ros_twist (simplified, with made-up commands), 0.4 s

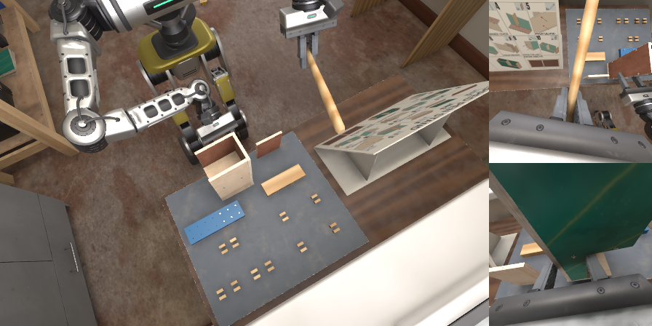R 476 -27 116, 85 3 -53, 4 -100 0, 47. L 426 226 315, 40 -7 -92, -26 -97 -4, 12. Base. Camera 754 -88 806, -33 11 -94, 47 88 -6

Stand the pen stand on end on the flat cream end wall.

right_twist: {linear: {x: -0.002, y: -0.001, z: 0.000}, angular: {x: 0.00, y: 0.01, z: 0.00}}
right_gripper: {position: 0.071}
left_twist: {linear: {x: 0.000, y: 0.000, z: 0.000}, angular: {x: 0.00, y: 0.00, z: 0.00}}
left_gripper: {position: 0.000}
cmd_vel: {linear: {x: 0.000, y: 0.000}, angular: {z: 0.000}}
